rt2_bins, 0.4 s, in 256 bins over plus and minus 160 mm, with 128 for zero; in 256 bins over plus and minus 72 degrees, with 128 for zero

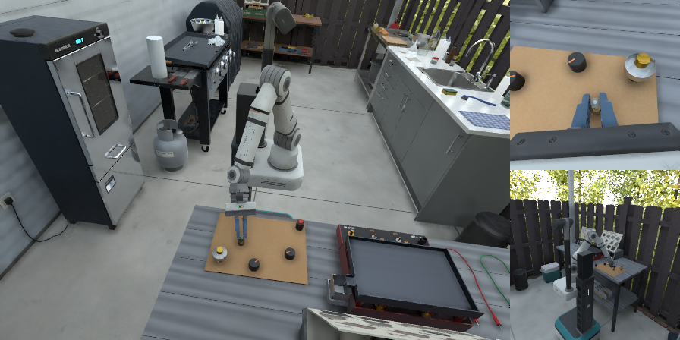R -94 -537 905, 16 -69 -71, -97 -23 -1, 14. Base. Camera -45 -1158 1726, -3 78 -63, 99 9 7

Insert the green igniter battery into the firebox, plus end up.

0 128 128 133 128 128 128 254 128 128 128
